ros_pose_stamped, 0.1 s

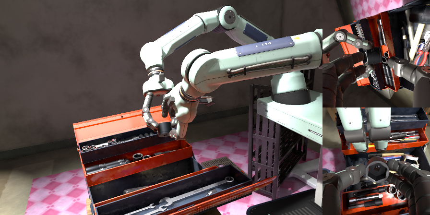R 754 36 278, 8 62 -78, 99 -10 3, 39, tips 0 -31 176, 15 30 178, -15 31 178. L 748 103 304, 10 -71 -70, 10 71 -70, 47, tips 0 35 176, 15 -34 178, -15 -34 178. Camera 970 856 618, -24 -92 -31, -96 27 -8
right_pose: {position: {x: 0.7544, y: 0.0363, z: 0.2780}, orientation: {x: -0.697, y: -0.638, z: -0.253, w: 0.210}}
right_gripper: {position: 0.0390}
right_thumb: {thumb_x: 0.0000, thumb_y: -0.0310, thumb_z: 0.1757}
right_index: {index_x: 0.0152, index_y: 0.0300, index_z: 0.1775}
right_middle: {middle_x: -0.0152, middle_y: 0.0310, middle_z: 0.1776}
left_pose: {position: {x: 0.7476, y: 0.1025, z: 0.3036}, orientation: {x: 0.027, y: 0.921, z: -0.383, w: 0.065}}
left_gripper: {position: 0.0469}
left_thumb: {thumb_x: 0.0000, thumb_y: 0.0350, thumb_z: 0.1758}
left_index: {index_x: 0.0152, index_y: -0.0345, index_z: 0.1781}
left_middle: {middle_x: -0.0152, middle_y: -0.0343, middle_z: 0.1780}

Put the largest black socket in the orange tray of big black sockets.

right_pose: {position: {x: 0.7601, y: 0.0186, z: 0.2737}, orientation: {x: -0.688, y: -0.686, z: -0.191, w: 0.140}}
right_gripper: {position: 0.0243}
right_thumb: {thumb_x: 0.0000, thumb_y: -0.0076, thumb_z: 0.1676}
right_index: {index_x: 0.0152, index_y: 0.0127, index_z: 0.1731}
right_middle: {middle_x: -0.0152, middle_y: 0.0123, middle_z: 0.1724}
left_pose: {position: {x: 0.7363, y: 0.1432, z: 0.3304}, orientation: {x: 0.027, y: 0.921, z: -0.383, w: 0.065}}
left_gripper: {position: 0.0484}
left_thumb: {thumb_x: 0.0000, thumb_y: 0.0358, thumb_z: 0.1766}
left_index: {index_x: 0.0152, index_y: -0.0342, index_z: 0.1780}
left_middle: {middle_x: -0.0152, middle_y: -0.0344, middle_z: 0.1779}
